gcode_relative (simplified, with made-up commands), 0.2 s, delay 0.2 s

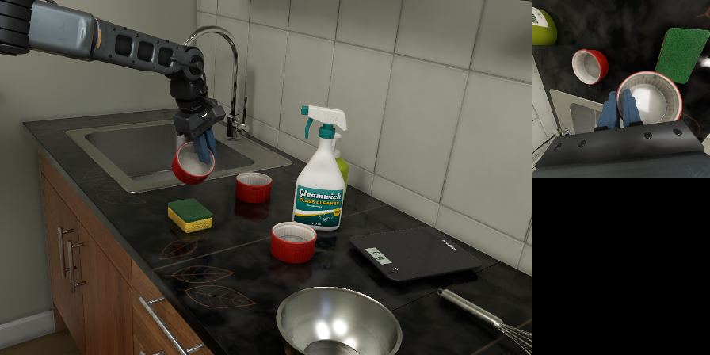R 534 -523 972, 30 -13 -95, -91 25 -32, 12. Camera -457 -1036 1370, 87 32 -37, 37 -92 8

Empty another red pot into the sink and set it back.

G91 G1 X-37.3 Y-31.4 Z-3.1 A-6.6 B5.3 C-1.2 S0.5
